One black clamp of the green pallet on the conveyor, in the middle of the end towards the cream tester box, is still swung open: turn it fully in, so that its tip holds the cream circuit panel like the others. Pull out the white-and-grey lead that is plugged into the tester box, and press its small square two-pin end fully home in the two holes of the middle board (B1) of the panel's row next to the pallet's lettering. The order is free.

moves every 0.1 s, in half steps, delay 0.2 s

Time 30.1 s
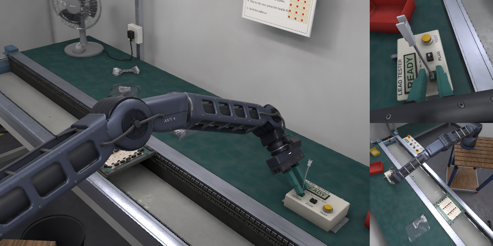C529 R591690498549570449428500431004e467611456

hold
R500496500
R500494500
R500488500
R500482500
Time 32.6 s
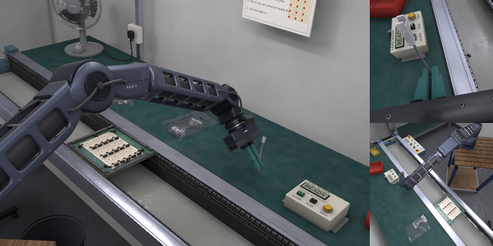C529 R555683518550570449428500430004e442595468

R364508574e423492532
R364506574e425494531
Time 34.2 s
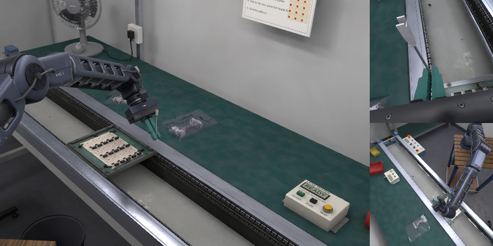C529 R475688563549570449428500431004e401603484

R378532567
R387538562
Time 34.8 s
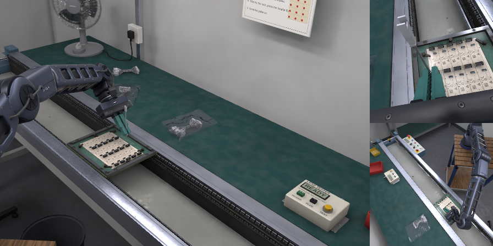C529 R449695577549570449428500431004e393621489

R473520515
R486510508
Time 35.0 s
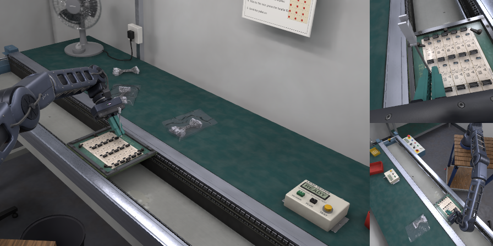C529 R445698579549570449428500431004e392627489

hold
hold
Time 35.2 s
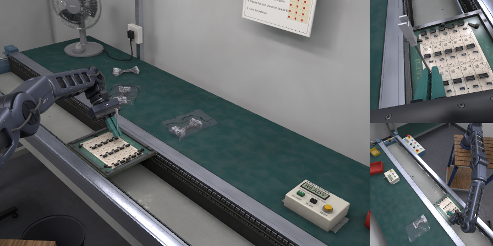C529 R443699580549570449428500431004e392630490

hold
R498508500
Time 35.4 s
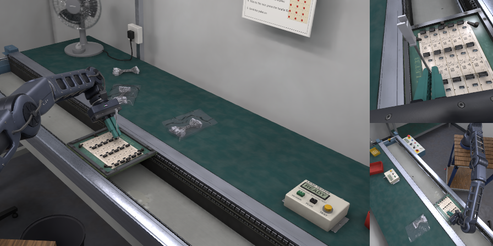C529 R443699580549570449428500431004e392630490

R498514500
R498518500
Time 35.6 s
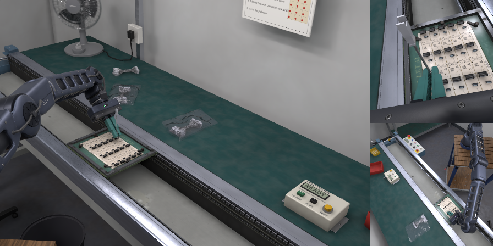C529 R443699580549570449428500431004e392630490

R498514500
R500510500
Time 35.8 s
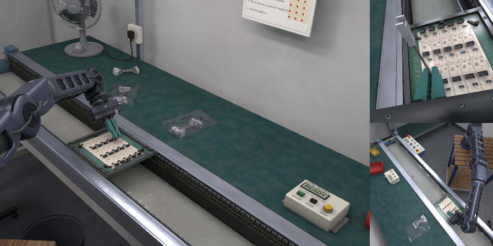C529 R443701580549570449428500431004e392631490

R500508500
hold
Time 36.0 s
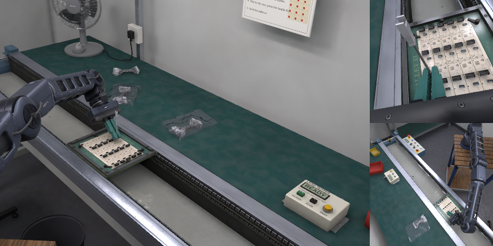C529 R443701580549570449428500431004e392632490

hold
hold
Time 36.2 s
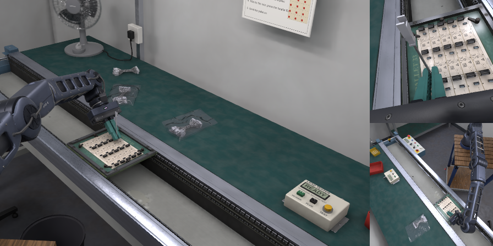C529 R443702580549570449428500431004e392633490

hold
R500502500
R500506500
R500508500
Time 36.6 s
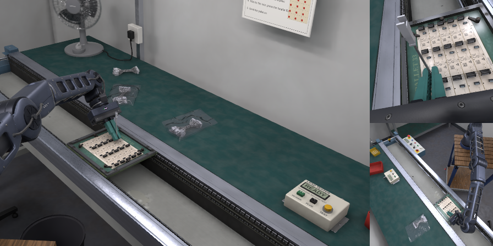C529 R443702580549570449428500431004e392633490

R500510500
R500510500
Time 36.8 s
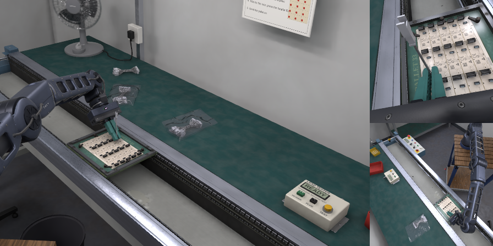C529 R443702580549570449428500431004e392633490

R500512500
hold
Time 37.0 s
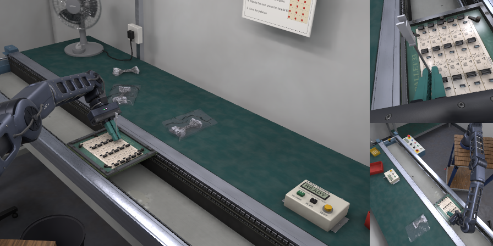C529 R443703580549570449428500431004e392634490

hold
R500506498
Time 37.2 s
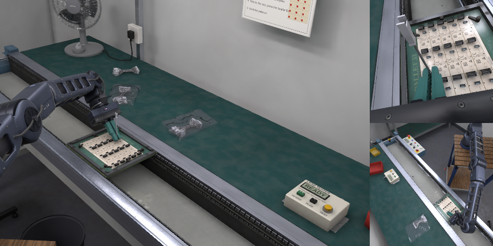C529 R443703580550570449428500431004e392634490

R500502498502500502526
hold
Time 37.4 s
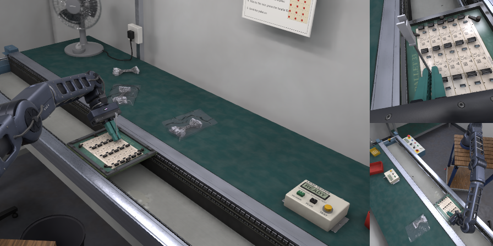C529 R443703580550570449428500431004e392634490

hold
R500500500
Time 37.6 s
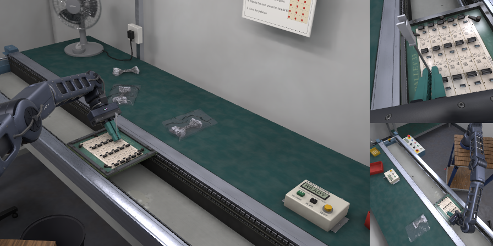C529 R443703580549571449428500431004e392633490

hold
R500500500500500500500
